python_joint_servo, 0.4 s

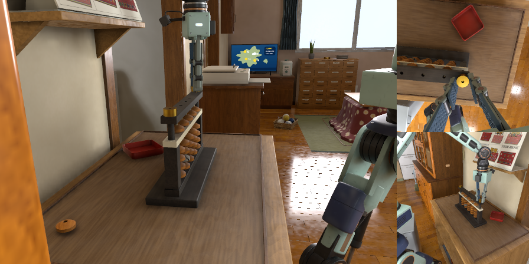R joints 34 37 -25 91 19 56 136, 363 -425 224, 0 0 -100, -37 -93 0, 27. Torso joints 372. Base. Camera 846 346 339, -51 -81 -27, -84 54 -2
arm.servo_j([0.595, 0.654, -0.444, 1.586, 0.324, 0.970, 2.374])
arm.gripper.move(0.027)
torso.move(0.372)
base.move(0.000, 0.000, 0.000)

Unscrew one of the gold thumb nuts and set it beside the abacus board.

arm.servo_j([0.661, 0.638, -0.349, 1.585, 0.255, 0.959, 1.990])
arm.gripper.move(0.017)
